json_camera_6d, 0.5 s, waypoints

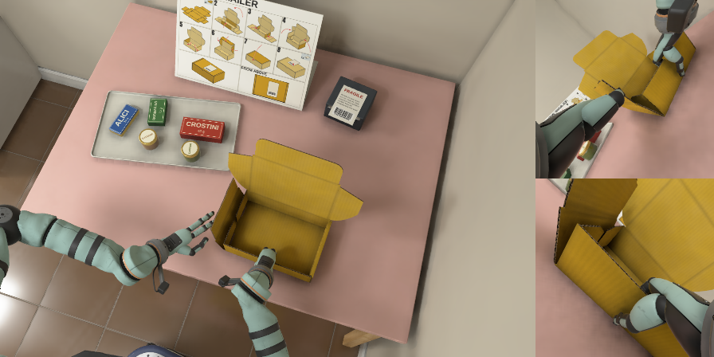R -5 228 1292, 3 33 94, 41 -86 29, 0, tips 12 33 104, 18 41 105, 3 43 104. L -195 165 1264, 22 16 96, -68 73 3, 37, tips 47 -77 57, 27 -124 77, 4 -129 86. Base. Camera 2080, 0 -38 -93
{"right": {"position": [-0.005, 0.228, 1.292], "rotation": [-0.912, -0.378, 0.157, 0.409, -0.865, 0.292], "gripper": 0.000, "thumb": [0.012, 0.033, 0.104], "index": [0.018, 0.041, 0.105], "middle": [0.003, 0.043, 0.104]}, "left": {"position": [-0.195, 0.165, 1.264], "rotation": [0.697, 0.663, -0.275, -0.682, 0.731, 0.034], "gripper": 0.037, "thumb": [0.047, -0.077, 0.057], "index": [0.027, -0.124, 0.077], "middle": [0.004, -0.129, 0.086]}, "base": [0.000, 0.000, 0.000]}

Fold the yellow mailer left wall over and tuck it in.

{"right": {"position": [-0.005, 0.231, 1.299], "rotation": [-0.912, -0.378, 0.157, 0.409, -0.863, 0.298], "gripper": 0.000, "thumb": [0.018, 0.069, 0.083], "index": [0.015, 0.018, 0.092], "middle": [0.004, 0.032, 0.098]}, "left": {"position": [-0.259, 0.171, 1.323], "rotation": [0.695, 0.664, -0.275, -0.683, 0.729, 0.035], "gripper": 0.038, "thumb": [0.046, -0.077, 0.057], "index": [0.015, -0.125, 0.075], "middle": [0.004, -0.129, 0.086]}, "base": [0.000, 0.000, 0.000]}
